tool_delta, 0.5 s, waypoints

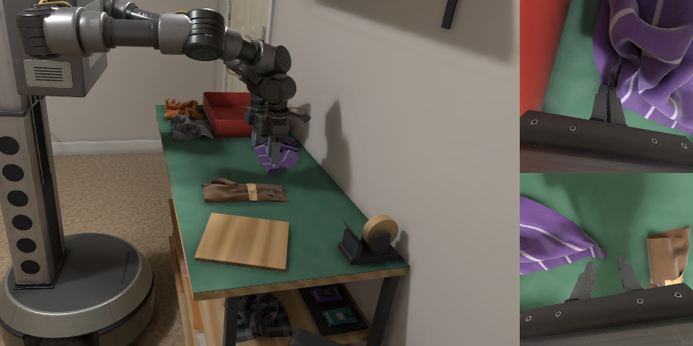R 85 541 1216, 0 100 1, 22 1 -98, 36. L 35 595 1441, 0 100 1, 48 1 -88, 2. Base. Camera 608, 4 44 90, 100 -8 0

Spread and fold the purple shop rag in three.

R496490539500500493485 L500500502500500500498 B500500500
